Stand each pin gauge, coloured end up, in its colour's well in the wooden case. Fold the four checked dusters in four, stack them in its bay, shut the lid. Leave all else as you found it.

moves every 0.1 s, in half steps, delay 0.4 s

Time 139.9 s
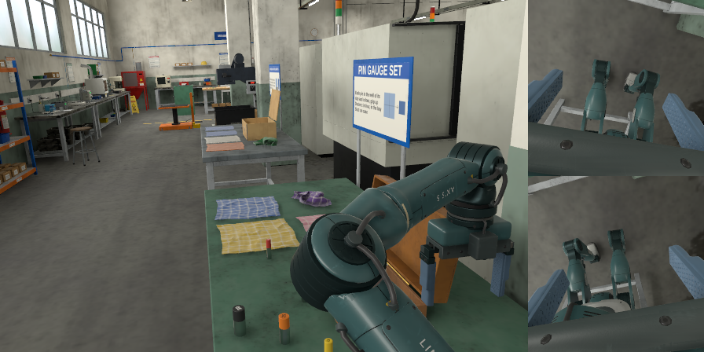C515 R651571402500600500599500515110e707539358 L575595397501600500599499516110e516552351

hold
L486482505508500501500
L465452510517500503500
L449432511525500504500
L445428512528500505500
L446428513528500505500e480486458
L446426513526500506500e484486460
L446426513526500506500e486490463
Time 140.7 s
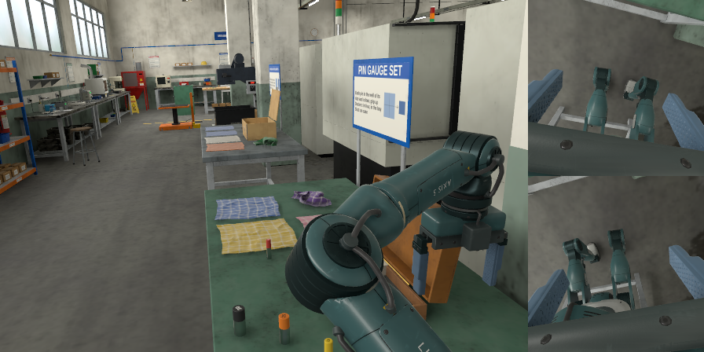C515 R651571402500600500599500515110e707539358 L567585399499599513599499515110e513551347

L446426513528500505500e486494466
L446428513528500505500e487496468
L448426512528500505500e488496472
L449426514528500505500e490496475
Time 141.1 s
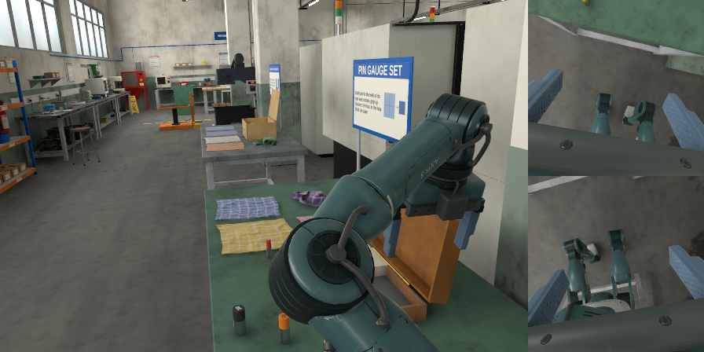C515 R651571402500600500599500515110e707539358 L557571402496595530599500515110e509549338

L447426515528500505500e491496477
L461446510519500503500
L481474504
hold
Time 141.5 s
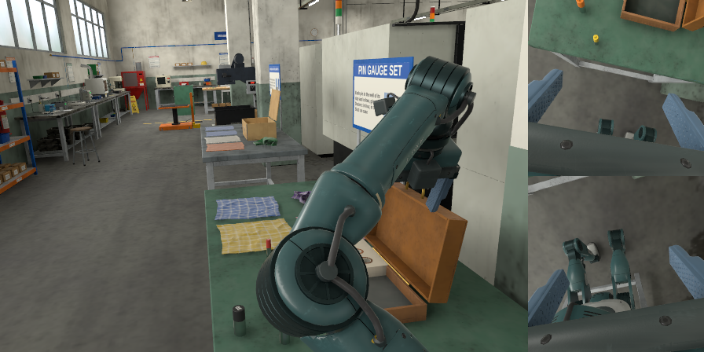C515 R651571402500600500599500515110e707538358 L546555405493587549599500515110e506548332

hold
hold
hold
L490514490496486498500
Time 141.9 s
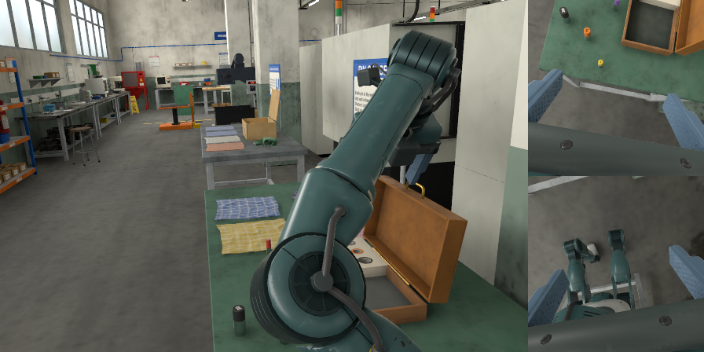C515 R651571402500600500599500515110e707539358 L540548407492582556599500515110e505548330

L483526480491472494500
L477532474490468492500
L477530474489468491500
L477532474489468491500
L478532476489468491500
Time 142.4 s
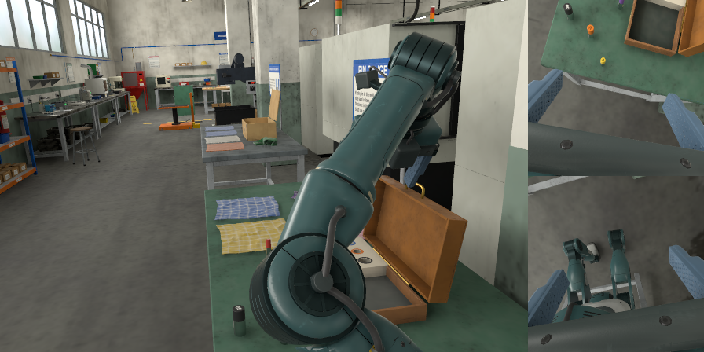C515 R651571402500600500599500515110e707539358 L539550405488584553597498524110e505548330

L479532473489468491500
L479530473489468491500
L479530473490468492500e492504489
L480532475488468494500e495502489
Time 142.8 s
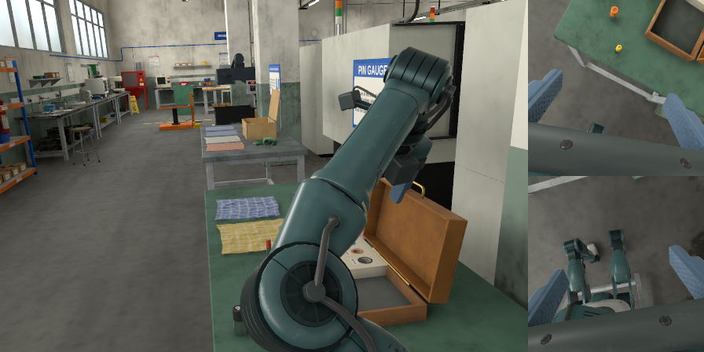C515 R651571402500600500599500515110e707539358 L534557399482589543588495547110e503550328

L480530475487468492500
L480530475489468491500
L480530475489468491500
L481532472489468491500
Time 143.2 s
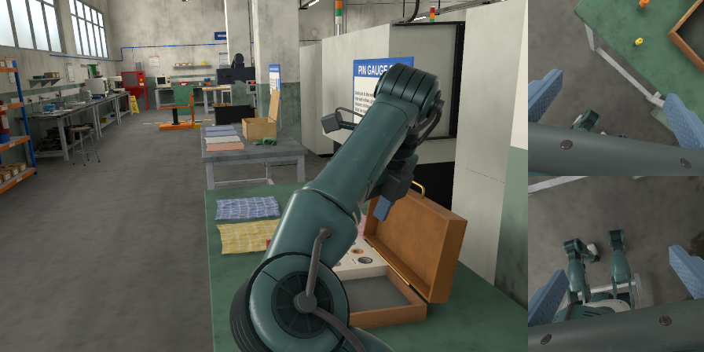C515 R651571402500600500599500515110e707538358 L529565393479593529572496569110e501551326

L480530475489468491500
L481528477490470492500
L490518485494482495500
hold
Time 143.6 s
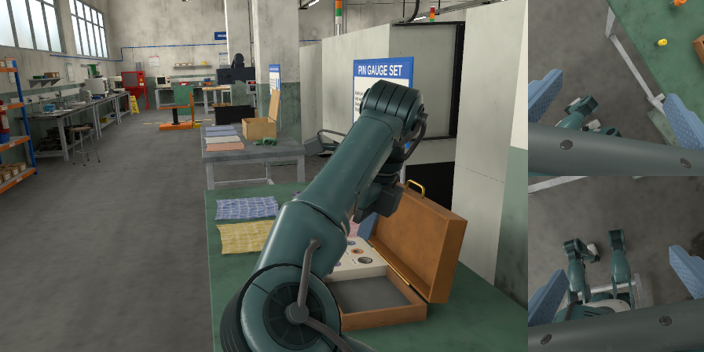C515 R651571402500600500599500515110e707539358 L525570388480596517556497583110e498554325

hold
hold
hold
L500498500
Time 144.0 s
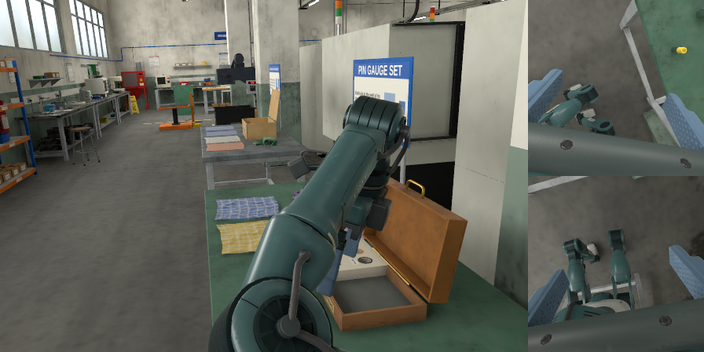C515 R651571402500600500599500515110e707539358 L523574385482598510544499590110e497555323

R500494500e500494500 L500492500e504486495
R500482500e500482500 L500482500e504476495
R500470500e500470500 L500470500e502466499
R500460500e500460500 L500460500e501460502
R500450500e497456500 L500450500e502454503
R500448500e497456500 L500448500e504452502
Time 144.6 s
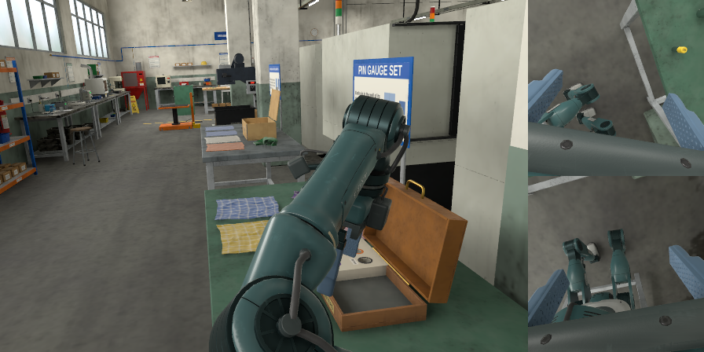C515 R651570402500600500599500515110e707537358 L523573385481598510544499590110e498552322

R500454500e498458501 L500454500e503456500
R500458500e500458500 L500458500e500458500
R500458500e500458500 L500460500e500458500
R500456500e500458500 L500458500e500456500
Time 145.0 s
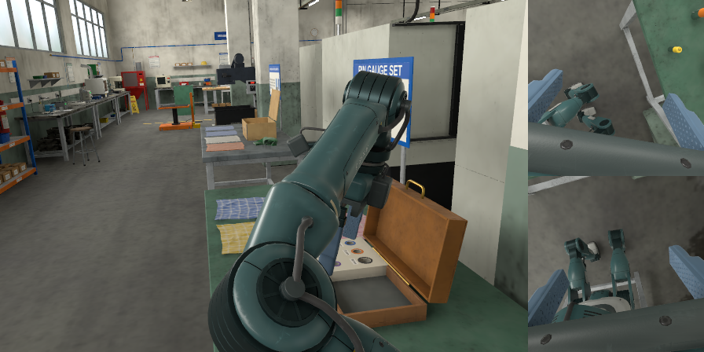C515 R651560402500600500599500515110e707528358 L523564385481598510544499590110e498543322

R500456500e500458500 L500458500e500456500
R500458500e500458500 L500456500e500456500
R500460500e500458500 L500458500e500458500
R500460500e500458500 L500458500e500458500
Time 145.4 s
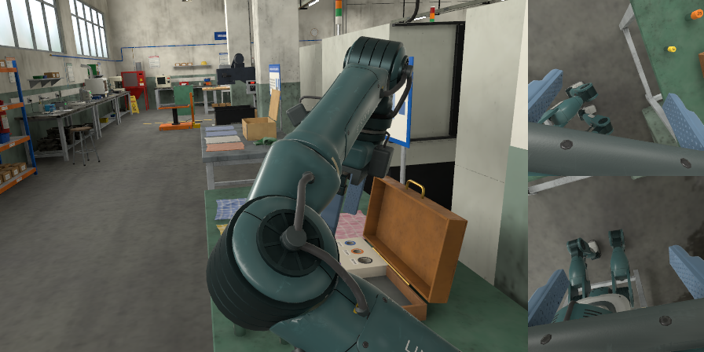C515 R651550402500600500599500515110e707519358 L523553385481598510544499590110e498534322

R500460500e502458499 L500462500e498460501
R500458500e500458500 L500460500e500458500
R500460500e502458499 L500460500e498460501
R500460500e500458500 L500458500e498458501
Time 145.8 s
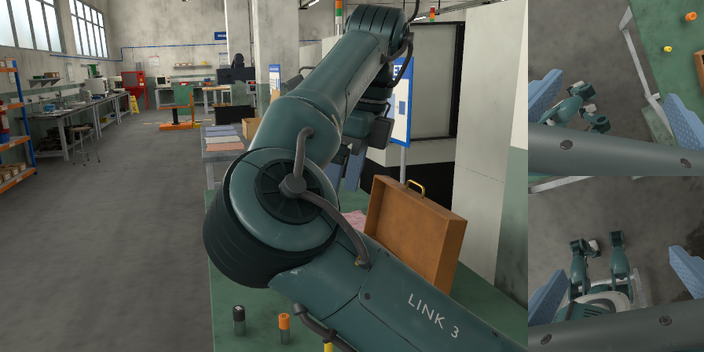C515 R651541402500600500599500515110e706510358 L523544385481598510544499590110e498525322

R500464500e503458500 L500464500e498460501
R500472500e506462501 L500472500e496464498
R500484500e503478500 L500486500
hold
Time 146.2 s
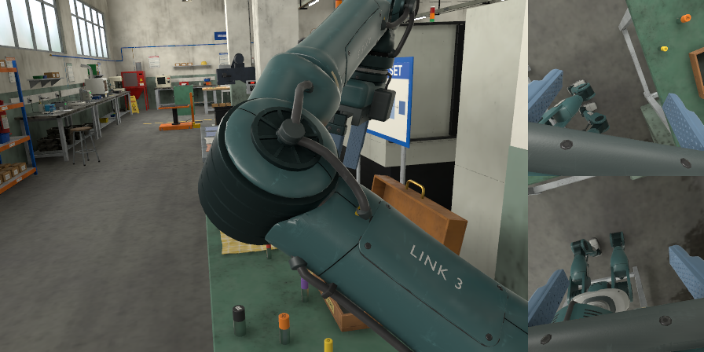C515 R651533402500600500599500515110e707501358 L523537385482598510544499590110e498516322

hold
hold
hold
hold
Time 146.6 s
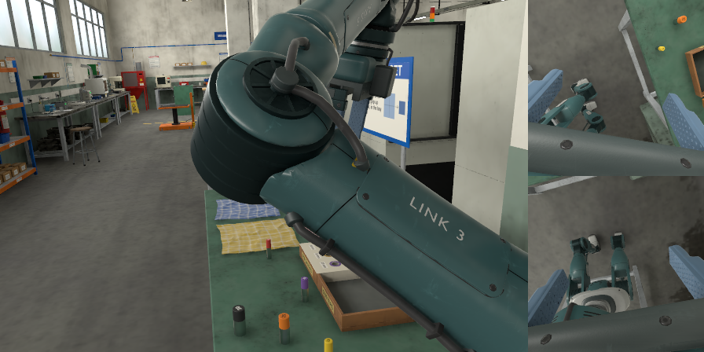C515 R651528402500600500599500515110e707496358 L523532385482598510544499590110e497511322

R500500500 B500502500
B500507500
B500514500
B500521500
L494500499 B500527500
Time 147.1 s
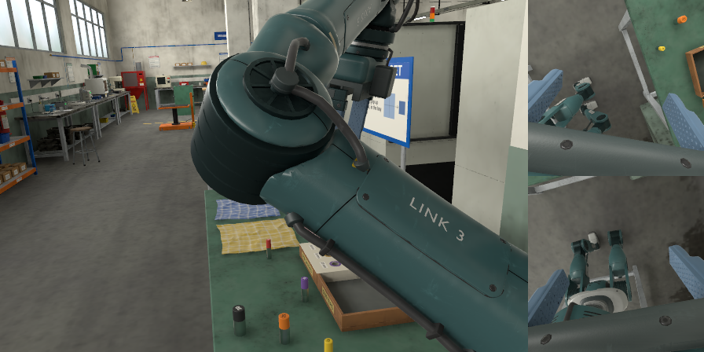C515 R651528402500600500599500515110e707496358 L523532385482598510544499590110e497511322

B500531499
B500534499
B500534499
L500500500 B500532500
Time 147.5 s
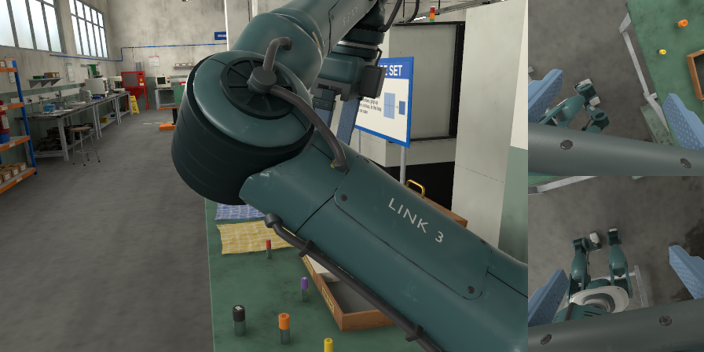C515 R645529401500600500599500515110e699496357 L516532384481598510544499590110e489511321

B500529500
B500524500
B500517500
B500510500
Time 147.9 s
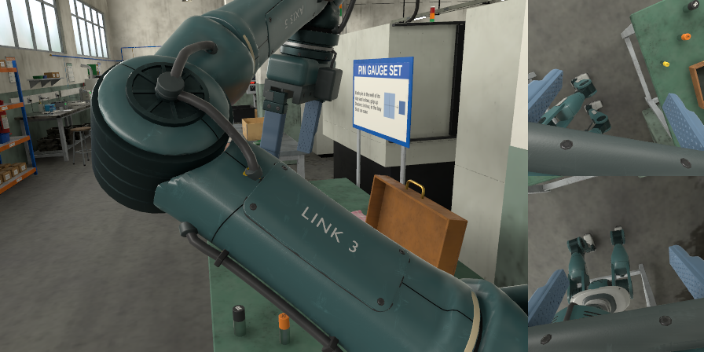C515 R629528398500600500599500514110e685496354 L500532382482598510544499590110e475511319

hold
hold
B500501499
B500503498
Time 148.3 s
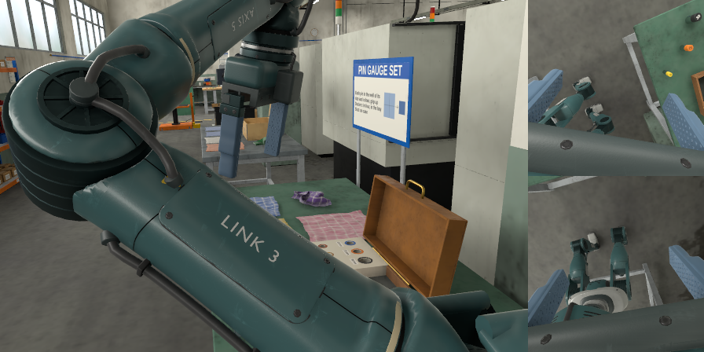C515 R621528397500600500599500514110e677496353 L493532381482598510544499590110e468511318

B500504497
B500505497
B500506497
B500507496
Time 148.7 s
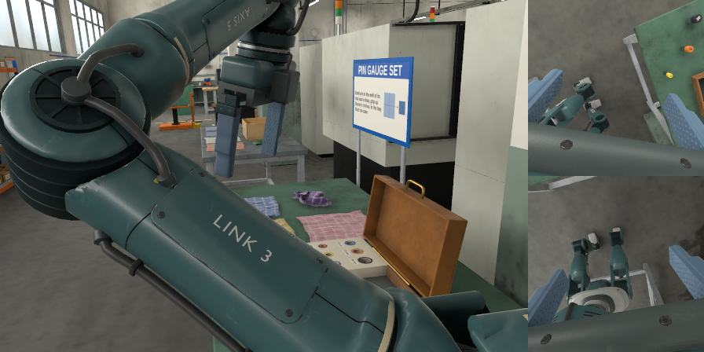C515 R621529397500600500599500514110e677496353 L493532381481598510545499589110e467511318

B500508495
B500509494
B500510494
B500511494
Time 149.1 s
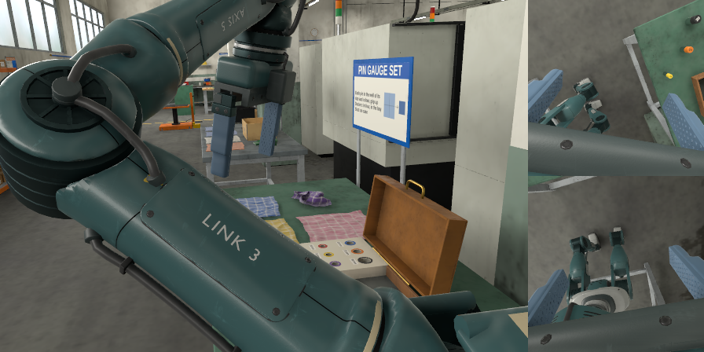C515 R620528397500600500599500513110e675496352 L491532381482598510545499589110e465511319

B500512493
B500513492
B500514492
B500515491
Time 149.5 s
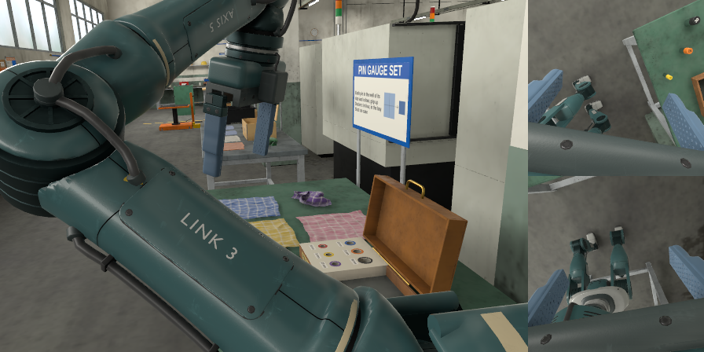C515 R618528395500600500599500512110e672496349 L489532382482598510547499588110e461511320

B500516491
B500517490
B501517490
B501518489
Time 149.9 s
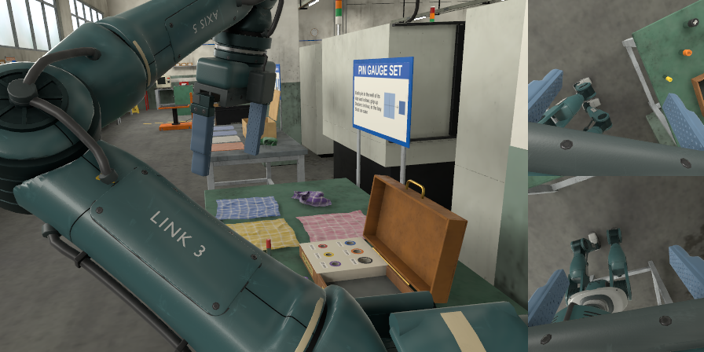C515 R614528394500600500600500509110e667496347 L485532384482598511549499587110e456511323

B500519488
B500521487
B500522487
B500522487
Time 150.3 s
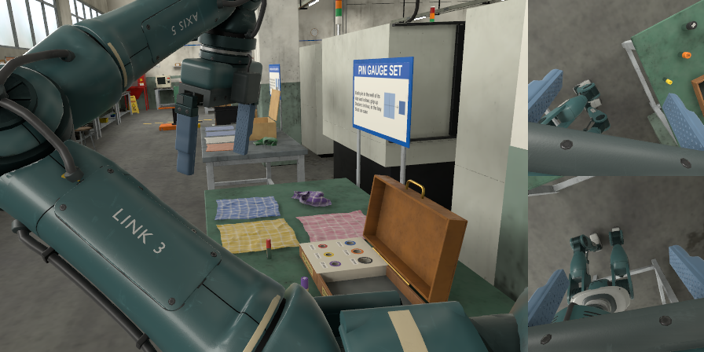C515 R610528392500600500600500506110e661496343 L480532386482598511552499586110e450511326

B500523486
B501524486
B501525485
B500525485
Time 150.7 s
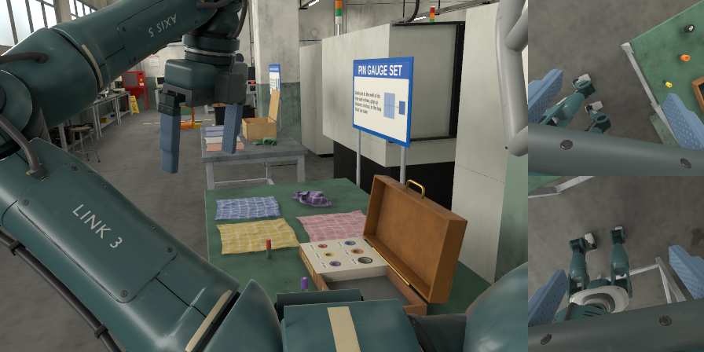C515 R604528390500600500600500502110e654496339 L474532389483598512555499583110e442511330

B500526484
B500527484
B501528483
B501529483
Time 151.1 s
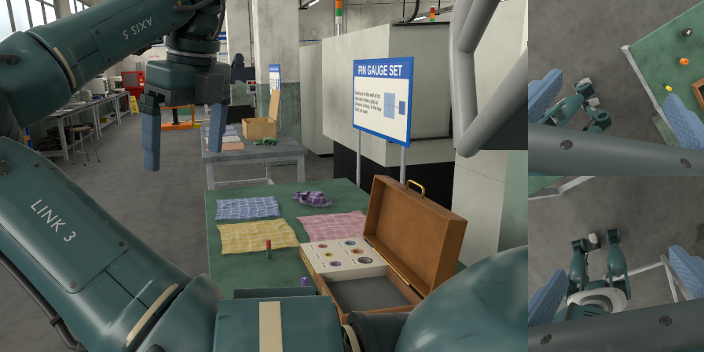C515 R598528388500600500600500498110e646496335 L469532392483598513558499581110e433511335

B500530482
B500531482
B500531482
B501532481
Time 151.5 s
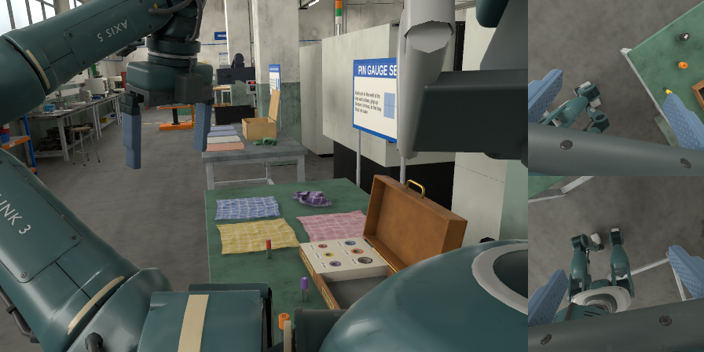C515 R591528386500600500600500493110e636496331 L462532396484598513562499578110e423511341

B501532480
B501533480
B500534480
B500535480
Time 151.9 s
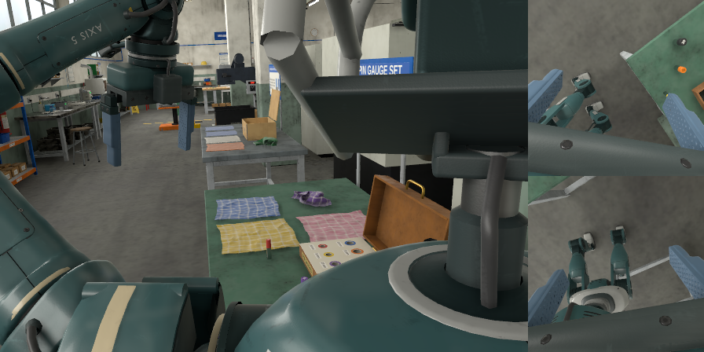C515 R583528384500600500599500488110e624496326 L454532401485598514566499575110e413511348

B501535479
B501535479
B501536478
B501536478
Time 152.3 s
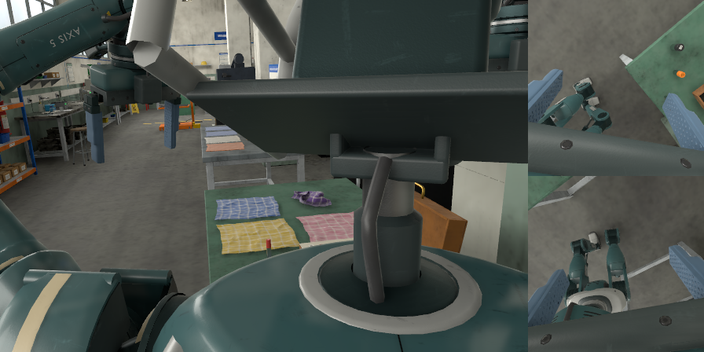C515 R574528382500600500598500482110e611496322 L447532407486598515571499571110e402511357

B501537478
B501538478
B500539477
B500539477
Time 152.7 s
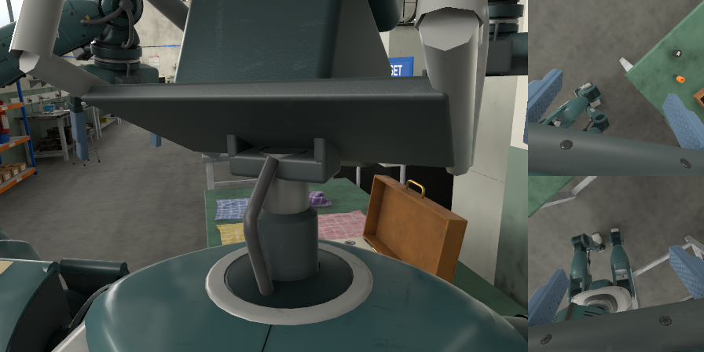C515 R565528381500600500597500476110e598496319 L439532414487598516575499566110e391511367

B501539476
B501539476
B501540476
B501540476
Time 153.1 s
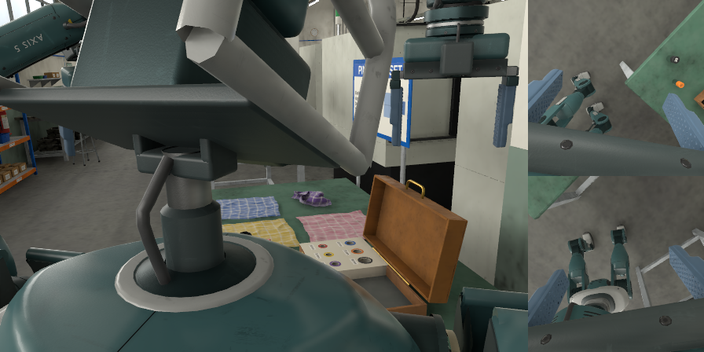C515 R554528381500600500595500470110e583496316 L431532422488598517579499561110e380511378

B501540476
B501541476
B501542476
B501542475
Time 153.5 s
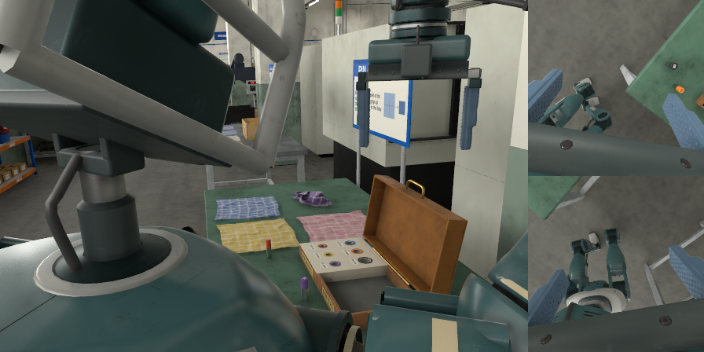C515 R543528381500600500593500463110e568496314 L424532431489598518583499555110e369511391

B501541475
B501542475
B501542475
B501543474
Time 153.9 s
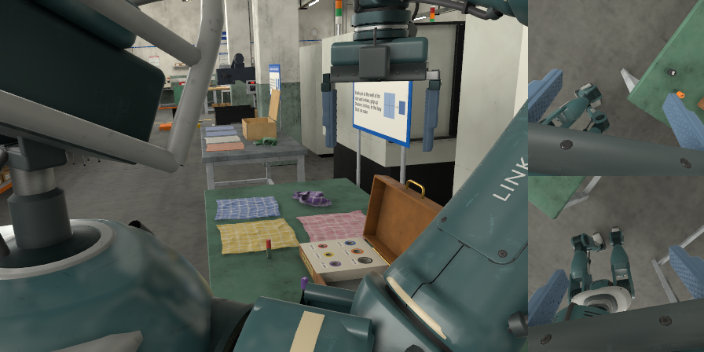C515 R532528382500600500590500456110e551496314 L416532440490598519587499549110e359511404

B501542474
B501543474
B501543475
B501543475
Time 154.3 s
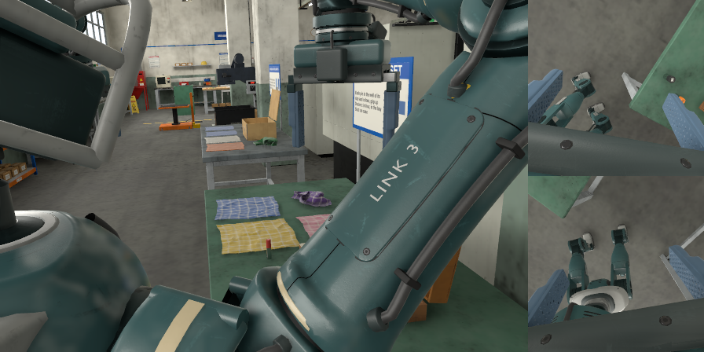C515 R521528384500600500586500450110e535496315 L410532451492598519591499543110e350511419

B501543474
B501543474
B501543474
B501543475
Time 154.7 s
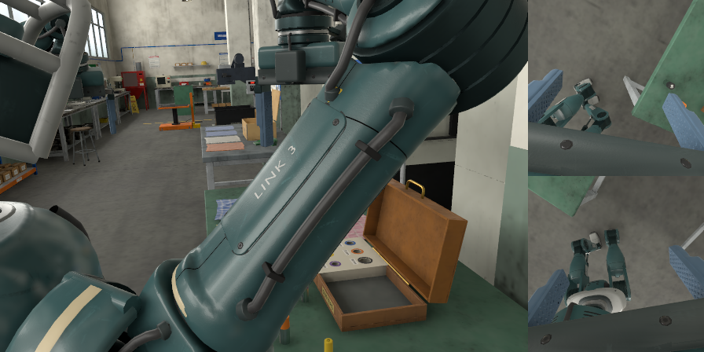C515 R508528387500600500582500443110e518496317 L403532463493598520594499535110e341511435

B501543474
B501542474
B501542474
B501543475
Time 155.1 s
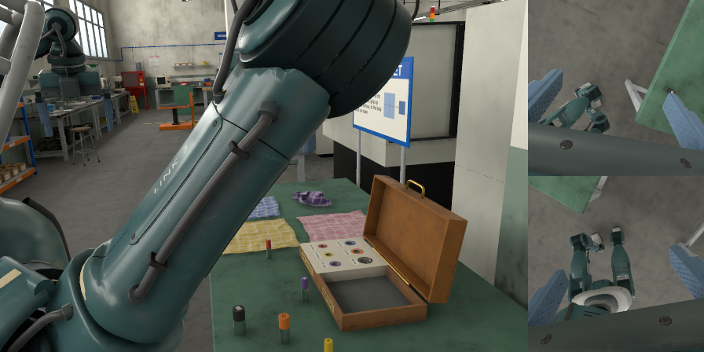C515 R497528391500600500577500436110e502496320 L398532475495598520596499527110e334511451

B501543475
B501543475
B501542475
B501542475
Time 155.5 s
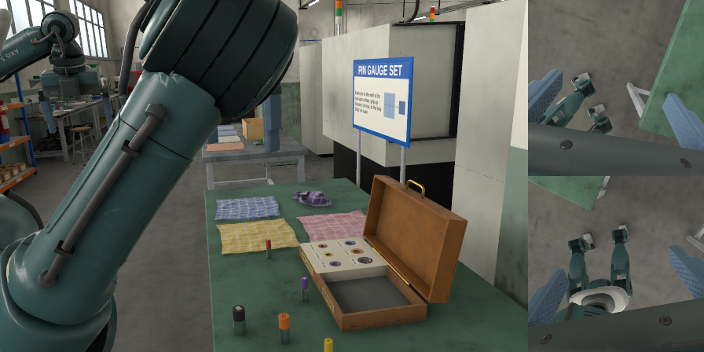C515 R487528394499600500573500431110e486496324 L394532485496598521598499521110e329511468

B501541475
B501541475
B501541475
B501541475
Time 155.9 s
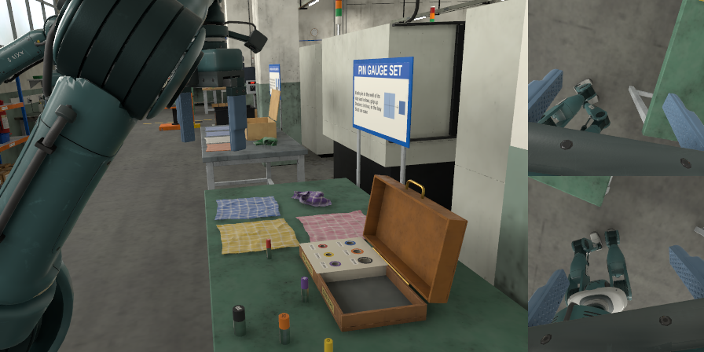C515 R477528400500600500568500426110e470496330 L391532497498598521599499514110e324511484

B501541476
B501541476
B501540476
B501539476
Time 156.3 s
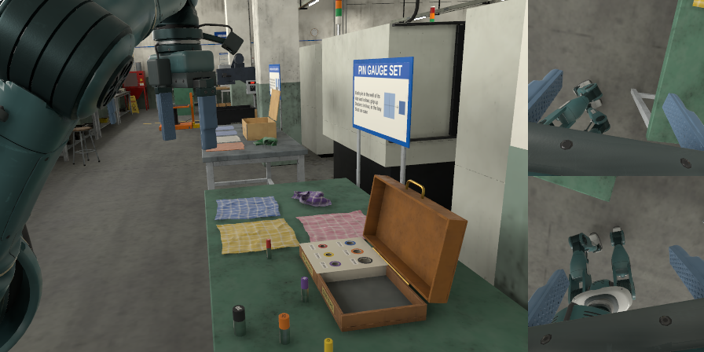C515 R467528406500600500562500421110e455496336 L389532509499598521600499506110e321511501

B500539477
B500539477
B501538477
B501537478
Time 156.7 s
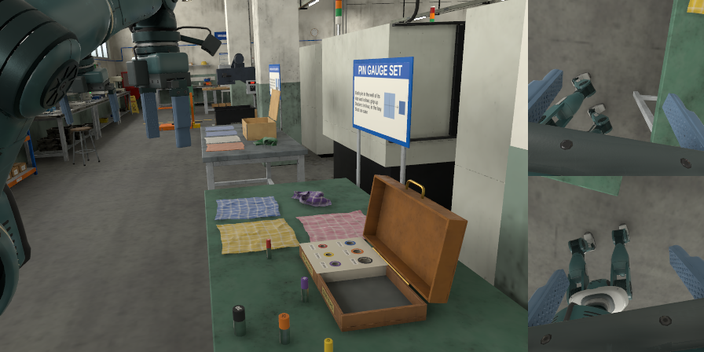C515 R458528412500600500556500417110e441496343 L387532521501598521600499499110e319511518

B501537478
B501537478
B501536478
B500536479
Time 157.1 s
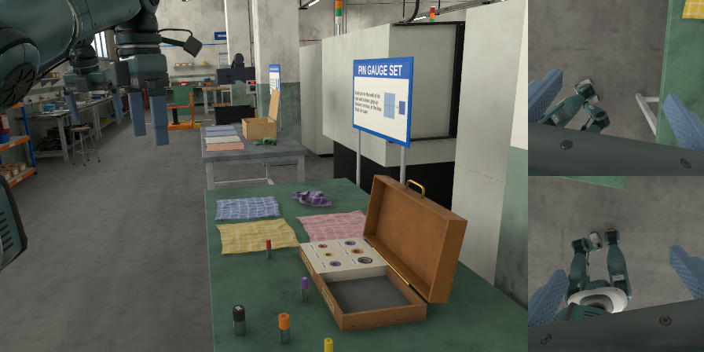C515 R450528419500600500550500414110e429496351 L386532532502598521600499492110e319511533

B500535479
B501534480
B501533480
B501533480
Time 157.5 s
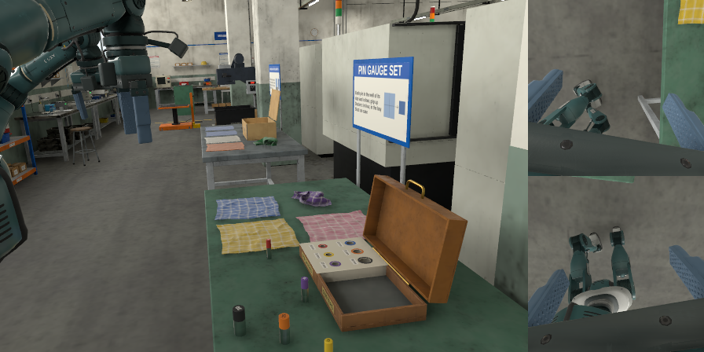C515 R443528426500600500545500411110e417496360 L387532543504598521599499486110e319511548

B500533480
B500532481
B501531482
B501530482
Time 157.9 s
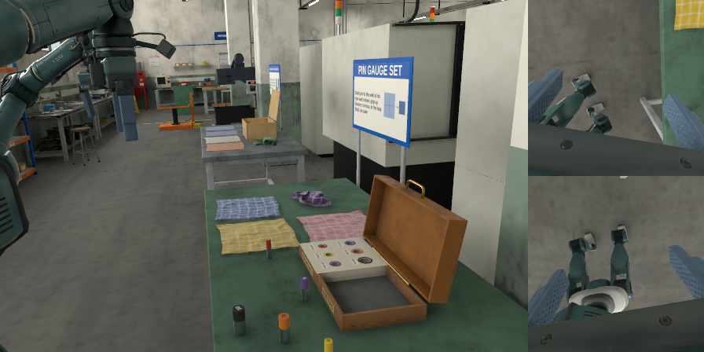C515 R436528433500600500538500408110e407496368 L388532554505598520598499479110e320511562

B501529482
B500528483
B500528484
B500527484
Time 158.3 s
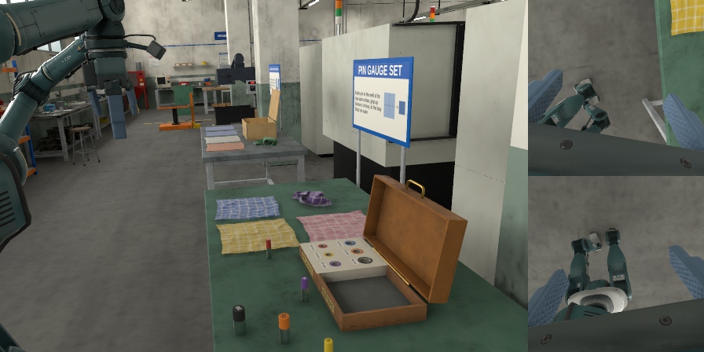C515 R431528439500600500534500406110e398496376 L388532562506598520597499474110e322511575

B501527484
B501526485
B500525485
B500523486
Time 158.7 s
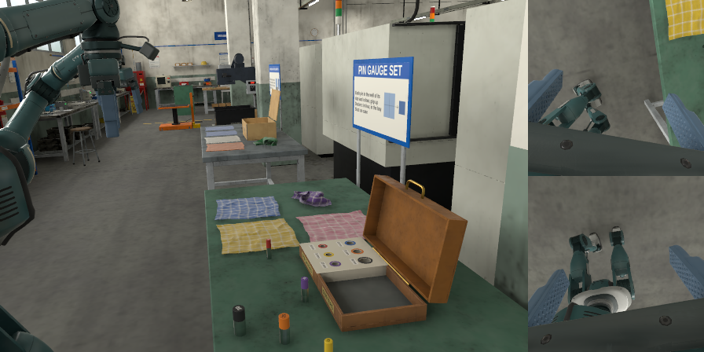C515 R426528445500600500529500404110e390496384 L390532570507598520595499470110e324511586

B500523486
B500522487
B500521487
B500520488
